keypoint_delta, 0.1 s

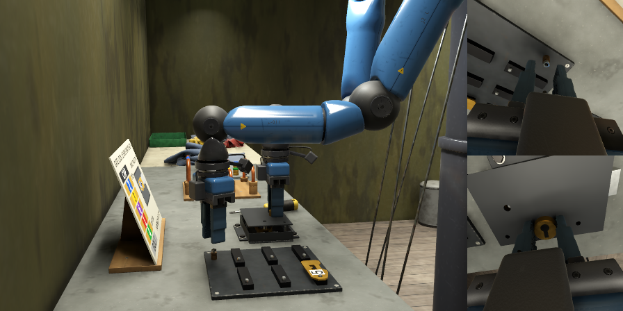R 100 299 1111, 0 100 0, -12 0 99, 31. L -44 293 907, 0 100 1, -50 -1 87, 28. Base. Camera 356, 0 14 99, 100 1 0

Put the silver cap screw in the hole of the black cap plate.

R501500500496500532503501469 L501505500502501497497501504 B500500500
